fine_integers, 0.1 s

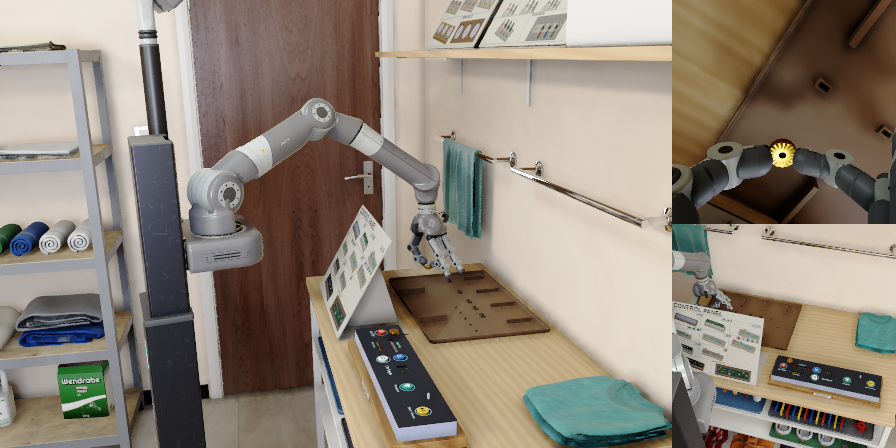R 728 74 65, 2 -3 -100, 36 -93 4, 16, tips 0 -22 158, 30 106 171, 0 17 160, -30 103 173. Base. Camera -190 -1717 738, 31 92 -26, 94 -33 -4
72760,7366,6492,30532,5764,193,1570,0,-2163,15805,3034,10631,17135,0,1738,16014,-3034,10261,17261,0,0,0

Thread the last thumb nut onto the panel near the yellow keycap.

71182,2233,8255,29980,8173,147,70,0,-1410,15437,3034,10849,16931,0,603,15460,-3034,9770,17486,0,-5,3
